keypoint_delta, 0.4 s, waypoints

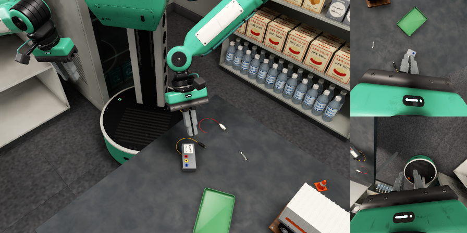R -315 566 675, 20 98 5, -96 18 23, 26. L 49 648 528, 18 81 -55, -95 1 -30, 4. Camera 779, 0 74 67, 100 0 0

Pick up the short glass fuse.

R525485503455514493451498482 L393463508445501504438502486
